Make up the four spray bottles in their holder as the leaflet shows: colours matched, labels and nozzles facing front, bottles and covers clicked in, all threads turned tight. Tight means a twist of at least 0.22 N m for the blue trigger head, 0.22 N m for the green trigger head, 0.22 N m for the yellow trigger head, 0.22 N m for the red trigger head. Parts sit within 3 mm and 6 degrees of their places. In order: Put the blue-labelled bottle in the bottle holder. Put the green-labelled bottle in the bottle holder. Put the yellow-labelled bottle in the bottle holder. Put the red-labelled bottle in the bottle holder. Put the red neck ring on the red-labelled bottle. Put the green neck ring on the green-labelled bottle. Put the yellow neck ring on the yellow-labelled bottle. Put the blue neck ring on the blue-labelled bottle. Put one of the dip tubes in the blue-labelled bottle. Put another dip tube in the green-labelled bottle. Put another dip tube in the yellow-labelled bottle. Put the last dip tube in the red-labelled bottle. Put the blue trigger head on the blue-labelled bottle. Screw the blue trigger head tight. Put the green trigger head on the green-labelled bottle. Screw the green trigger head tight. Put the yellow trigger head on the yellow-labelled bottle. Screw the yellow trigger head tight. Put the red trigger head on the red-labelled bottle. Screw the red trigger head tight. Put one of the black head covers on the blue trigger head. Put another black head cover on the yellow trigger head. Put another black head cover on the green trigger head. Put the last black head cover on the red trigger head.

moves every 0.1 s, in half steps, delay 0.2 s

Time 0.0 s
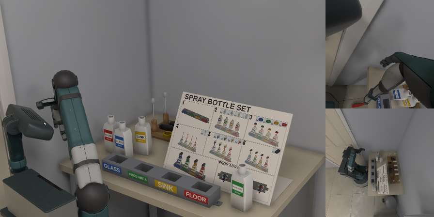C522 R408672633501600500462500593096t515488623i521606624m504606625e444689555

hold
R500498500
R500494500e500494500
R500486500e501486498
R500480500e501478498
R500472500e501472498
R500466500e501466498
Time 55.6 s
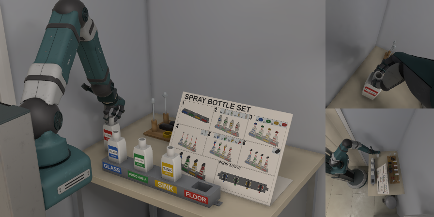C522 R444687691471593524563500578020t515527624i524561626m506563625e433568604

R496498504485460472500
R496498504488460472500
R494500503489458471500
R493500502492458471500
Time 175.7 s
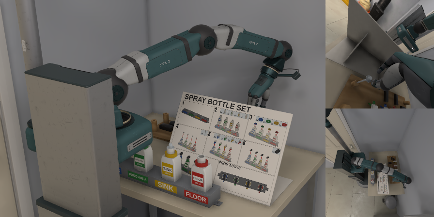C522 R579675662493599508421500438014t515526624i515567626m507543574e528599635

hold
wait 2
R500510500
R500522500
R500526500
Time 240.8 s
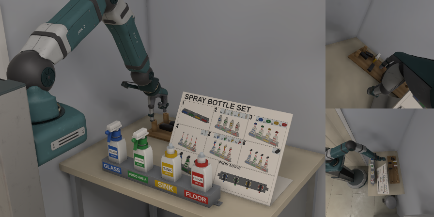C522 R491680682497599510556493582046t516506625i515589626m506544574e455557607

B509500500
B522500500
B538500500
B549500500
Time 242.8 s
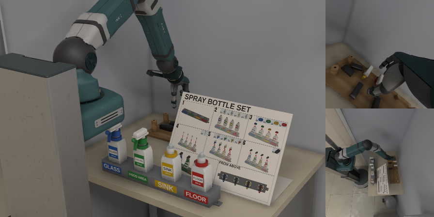C522 R512680714497599510556493583046t516505625i515589626m506544574e477558638

R524546556497504506500
R525538552497504506500
R522530540497504503500
R516526529497502503500
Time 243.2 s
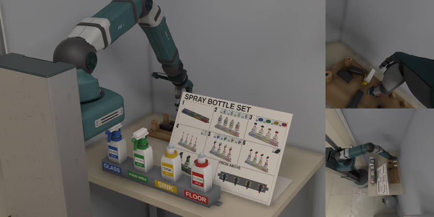C522 R516688724494599508557497582046t516505625i515589626m506544574e479571643

R510522518
R506516508
R503508503
hold
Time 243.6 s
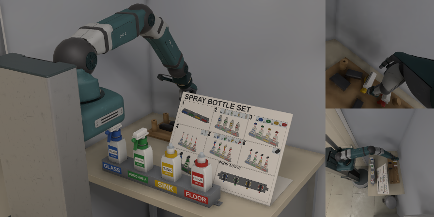C522 R520694731491599506559501581046t516505625i515589626m506544574e480583644

hold
hold
hold
R500514500
R500526500
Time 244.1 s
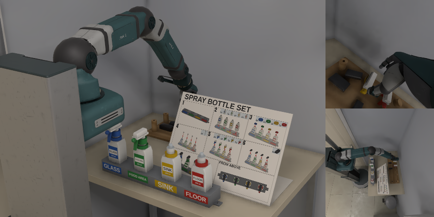C522 R520695731491599506559500581046t516505625i515589626m506544574e480584644

R501532501
R501528501
R500524500
R499520499
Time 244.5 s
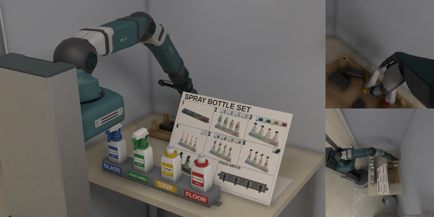C522 R520700731491599506559500581046t516505625i515589626m506544574e480588645

R500512500
R500508500t500504500i500496500
hold
hold
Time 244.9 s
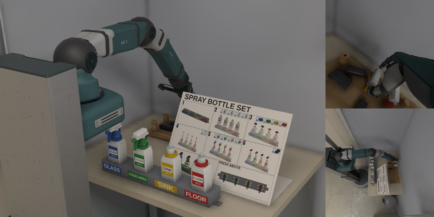C522 R520704731491599506559500581046t516506625i515589626m506544574e480593645

Rt500503500i500496500
Rt500503500i500496500
Ri500496500
Rt500503500i500496500
Rt500503500i500495500
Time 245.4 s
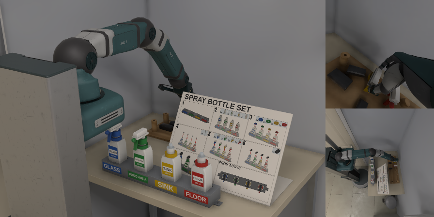C522 R520704731491599506559500581038t516510625i515583626m506544574e480593645

Rt500503500i500495500
Rt500501500i500498500
R500500500499498499500t500503500i500497500m500500498
R500502500494484492500t500505499i500496499m500500497
R499502501490470482500m500500497
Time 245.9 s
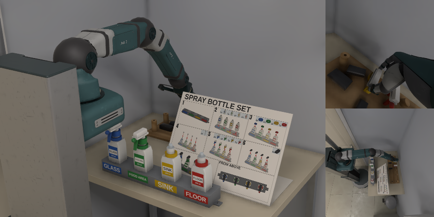C522 R520704731491599506559500581035t515512625i515579626m506544574e480593645

R499502501488462475500m500500497
R497502500489460473500t500504500m500500497
R496502499489460473500
R496502499491460472500
